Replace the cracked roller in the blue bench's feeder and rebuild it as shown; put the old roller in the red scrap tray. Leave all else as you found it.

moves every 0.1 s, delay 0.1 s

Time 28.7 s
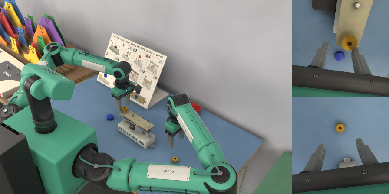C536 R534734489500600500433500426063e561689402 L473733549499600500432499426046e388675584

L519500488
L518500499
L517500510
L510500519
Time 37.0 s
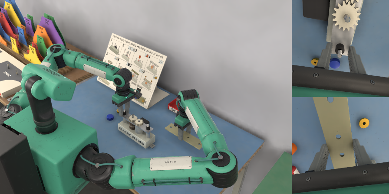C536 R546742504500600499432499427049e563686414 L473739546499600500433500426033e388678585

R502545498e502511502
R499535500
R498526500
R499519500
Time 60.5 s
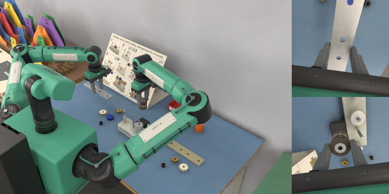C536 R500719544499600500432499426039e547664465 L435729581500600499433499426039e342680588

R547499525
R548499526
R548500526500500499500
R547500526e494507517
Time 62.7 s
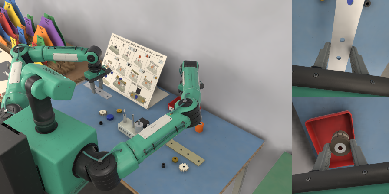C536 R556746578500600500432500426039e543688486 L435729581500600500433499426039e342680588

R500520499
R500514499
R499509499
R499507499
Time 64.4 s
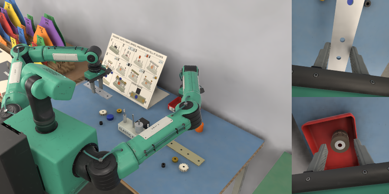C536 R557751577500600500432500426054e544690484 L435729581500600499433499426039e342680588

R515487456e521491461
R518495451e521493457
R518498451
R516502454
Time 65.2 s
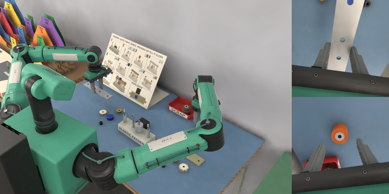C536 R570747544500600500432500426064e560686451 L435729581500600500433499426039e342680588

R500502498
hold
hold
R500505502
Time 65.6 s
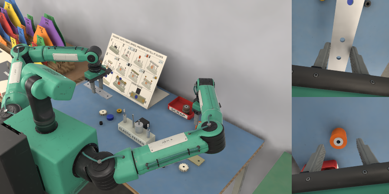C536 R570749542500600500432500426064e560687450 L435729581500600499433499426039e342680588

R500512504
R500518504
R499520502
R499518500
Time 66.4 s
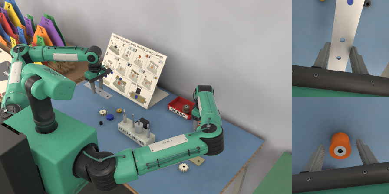C536 R571760544500600500432500426064e560692452 L435729581500600500433499426039e342680588

hold
R499499499500500500470
hold
hold
hold
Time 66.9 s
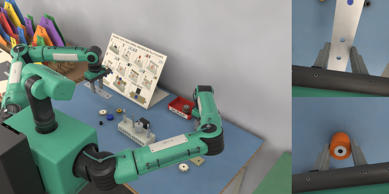C536 R571760544500600500432500426039e560692452 L435729581500600500433499426039e342680588

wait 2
R499493499
R499484499
R499471499
R498458499e496482503
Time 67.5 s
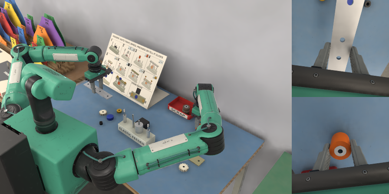C536 R571756544500600500432500426039e560691452 L435729581500600499433499426039e342680588

R494449499e495477502
R487446498e494476502
R478449497
R468455497
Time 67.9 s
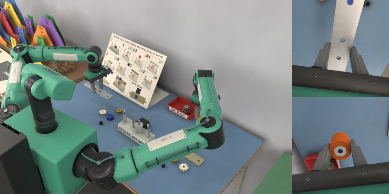C536 R567735543500600500432500426039e559682451 L435729581500600499433499426039e342680588

R458465496
R450477495
R446488495
R444495495
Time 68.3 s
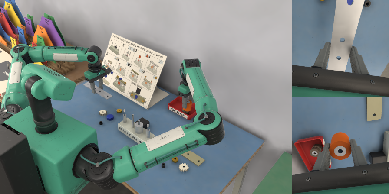C536 R549722542500600500432500426039e557675450 L435729581500600499433499426039e342681588

R444499495e496493507
R444500495e494490509
R444499495
R443500494
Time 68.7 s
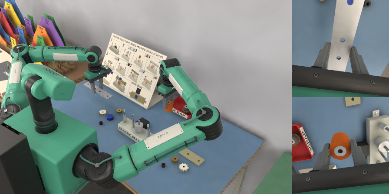C536 R523722539501600500432500426039e554670452 L435729581500600499433499426039e342681588

R443499494
R444499495
R445500495e487489522
R446501495e486488522
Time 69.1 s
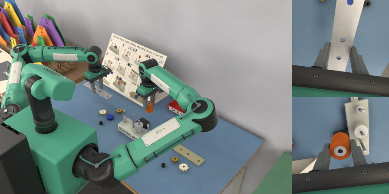C536 R502722537501600500432500426039e551667458 L435729581500600499433499426039e342681588

R455504495500500501500e488492520
R470509496
R485510498
hold
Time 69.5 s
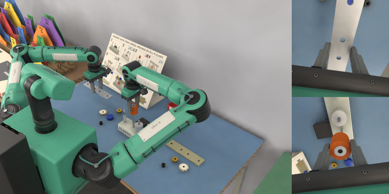C536 R486725535500600499432500426039e546663465 L434729581500600499433499426039e342680588

hold
hold
hold
R500502498
R500505498
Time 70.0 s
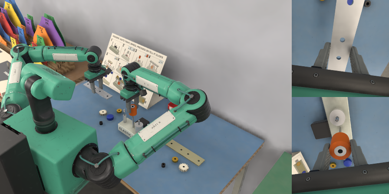C536 R485726535500600499432499426039e546663466 L435729581500600499433499426039e342680588

R500506499
R500505499
hold
hold
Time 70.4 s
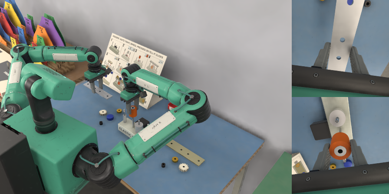C536 R485728535500600499432499426039e546665467 L435729581500600499433499426039e342680588

hold
hold
R500506499
R500514499
R500522499
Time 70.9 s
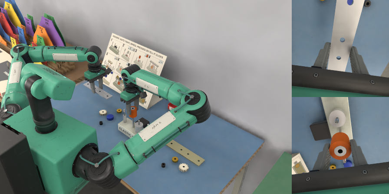C536 R485729535500600499432500426039e546665467 L434729581500600499433499426039e342680588

R500527499
R500529499e502512506
R499528499
R500523499
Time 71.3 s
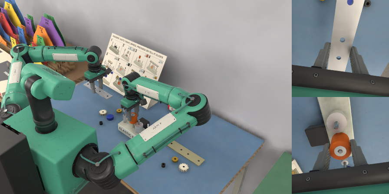C536 R485740535500600499432499426039e547670469 L435729581500600499433499426039e342681588

R500517499
R500509499
R500504499500500500515
R500500499
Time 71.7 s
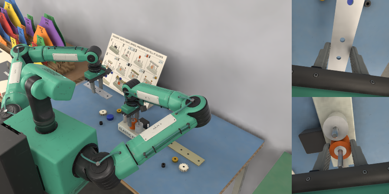C536 R485748535500600499432499426039e548673471 L435729581500600499433499426039e342681588

hold
hold
R500497499 L501498498
R499489499 L505494494
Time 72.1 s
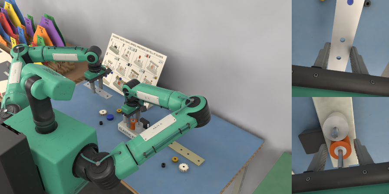C536 R485748535500600499432499426054e548674471 L435729581500600499433499426039e342681588

R499480498 L511490488
R500468498 L522490478
R501460498e497482492 L532492469
R504462495e498483489 L537495463
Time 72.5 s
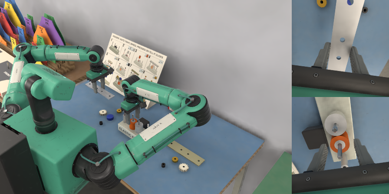C536 R485738535500600499432499426054e547668468 L441726575500600500433499426039e352677588

R508470490500500500503e502489485 L538497461
R519482479e511498473 L539499461
R530491469e518505460 L539499462
R538497462e521511451 L539499462
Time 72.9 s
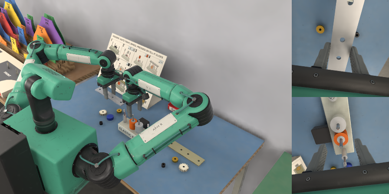C536 R489728531500600499432500426057e549665461 L456725562499600500433499426039e367674587

R540499460e519514447 L539499462
R540499460e516515446 L538498462
R539499460e513517446 L538499462
R539499460e510519446 L536501464
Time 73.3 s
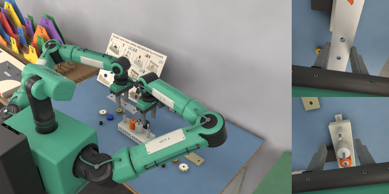C536 R506728515499600500432499426057e558670439 L473725546499600500433499426039e388671583

R539499460e507523446 L533505468
R539499460e503523447 L522510478500500499500
R538501461e500525449 L511513488
R536507462e497526451 L502508496
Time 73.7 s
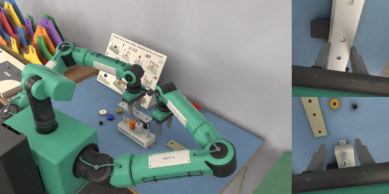C536 R524728499499600500432499426057e561680415 L487728533499600500433499426039e404671576

R535516464e495529454
R531527468e493527461 L498499500
R525538474
R517545483
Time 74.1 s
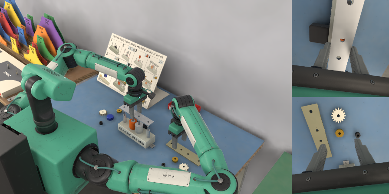C536 R540737482499600500432499426057e559694391 L488730532500600500433500426039e405673575

R509547490
R503538495
R500526498500500499500
R499513500
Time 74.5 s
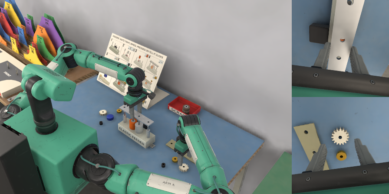C536 R544753479499600499432499426057e558699388 L488730532500600500433500426039e405672575

hold
hold
hold
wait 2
R498498500 L498499501
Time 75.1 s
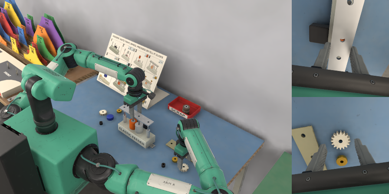C536 R544757479500600499432499426057e558700388 L488730532500600500433500426039e405672575

L497499501
hold
hold
hold
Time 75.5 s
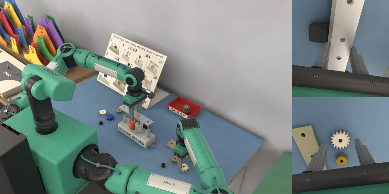C536 R544757479500600499432499426057e558700388 L488730533500600500433500426039e405673576

R498507500 L499501499
R498514501 L499504499
R498518501 L499506500
R499516500 L499505500
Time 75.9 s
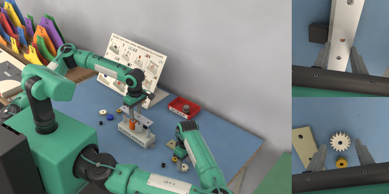C536 R544762479500600499432499426057e558700388 L488732533500600500433500426039e405674576

R499509499
R499502499 L498500499
hold
R498499500
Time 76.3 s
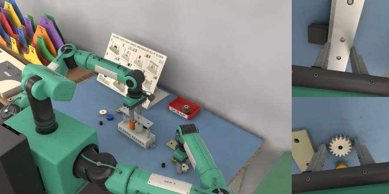C536 R544765479500600499432499426057e558701388 L488733532500600500433500426039e405674576

hold
hold
R499499500500500500481 L499507500
L498515500e503506501
L498519500e503507501
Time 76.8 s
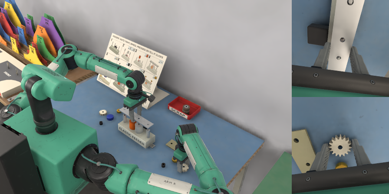C536 R544765479500600499432499426043e558701389 L488736533500600500433500426039e406675576

L499517500
L499511499
R499497499500500500494 L499504499500500500515
R499488499
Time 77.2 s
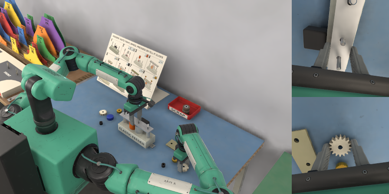C536 R544764479500600499432499426043e558701388 L488742533500600500433500426050e406678577

R498477500 L498498500
R497462501 L498498500
R496451503e501486505 L498497500
R492445507 L498490500
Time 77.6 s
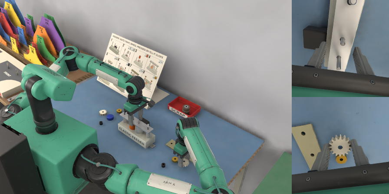C536 R544753479500600500432499426043e558700388 L488741533499600500433499426054e406677577

R485446512 L498480500
R476453520 L498471500
R470462529 L497467502500500500503
R464475535 L487473511e485486503
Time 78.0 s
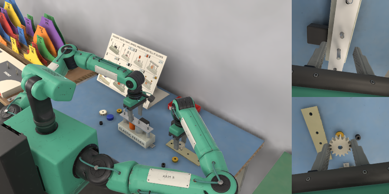C536 R537732486500600499432499426043e560691396 L488732533500600500433499426054e405675576

R459487539 L476484522
R457494540e501472554 L465493531
R457498541e498475555 L460497537
R457499541e495478556 L458499538
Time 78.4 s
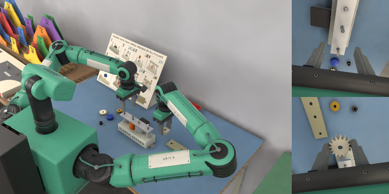C536 R520727502500600499432499426043e561678417 L477727543500600500433499426057e394671580

R457500540e492481557 L458499538
R458499540e488483557 L458500538
R459500539e485486556 L459501538
R463504534e485492550 L459508537
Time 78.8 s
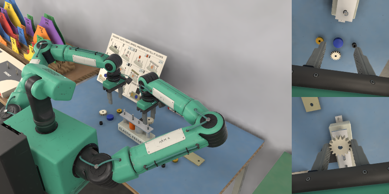C536 R502727519500600499432499426043e557669442 L459727559500600499433499426057e373674587

R471510527e488497539 L461516535
R484515515 L467528530
R495516505 L474538523
R500510499 L483545515
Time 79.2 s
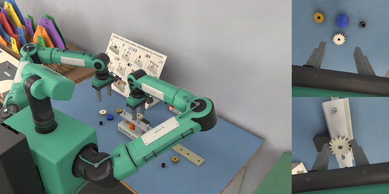C536 R492733529500600499432499426043e551668459 L443738574500600499433499426057e351683590

L490546508e491522504
R500499498501500500500 L495539503501500500500e497516503
L498526501e501511502
L499513499
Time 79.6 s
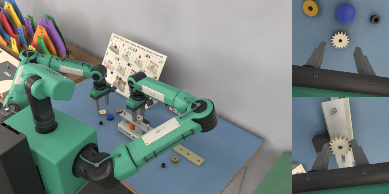C536 R492734528500600500432500427043e552668459 L440754576500600500433500426057e348689591

hold
L500499499
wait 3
R500500499 L500499499
L501499499
hold
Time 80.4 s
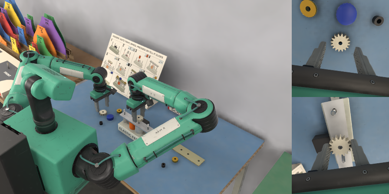C536 R492734528500600500432500426043e552668459 L440756576500600500433500426057e349691591

hold
R500499499
hold
R500501499 L499503499
R500504499 L499511499
R499506499 L499517499
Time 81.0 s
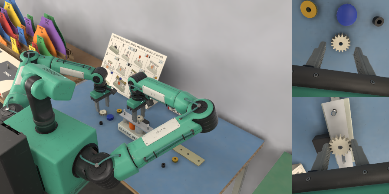C536 R493734528500600500432500426043e552669459 L440756576500600500433500426057e349691591

R499505499 L500518499
R499503499 L500513499
R500501498
hold
